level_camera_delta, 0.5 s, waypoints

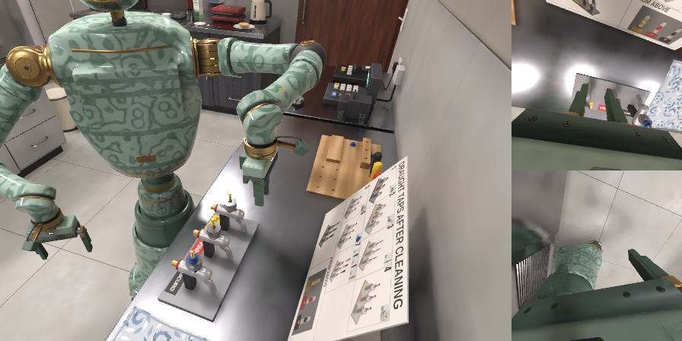R -539 738 547, 0 100 0, -97 0 -24, 110. L 26 475 517, 6 100 -3, -31 -1 -95, 31. Base. Camera 1561, 1 61 79, 100 -2 0

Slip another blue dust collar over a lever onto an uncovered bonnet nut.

R500500500500500500500 L650524640499499493500 B500500500
